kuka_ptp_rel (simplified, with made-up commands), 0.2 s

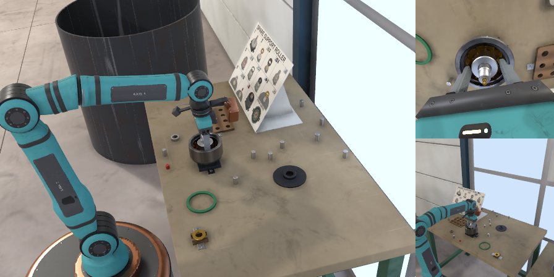R joints -4 -14 115 0 79 4, 507 34 90, 0 0 -100, 0 100 0, 64. Base. Camera 344 -1288 1063, 11 80 -59, 98 -20 -10

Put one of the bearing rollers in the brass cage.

PTP_REL {A1 0.01, A2 -0.07, A3 -1.85, A4 0.01, A5 1.92, A6 -0.01}
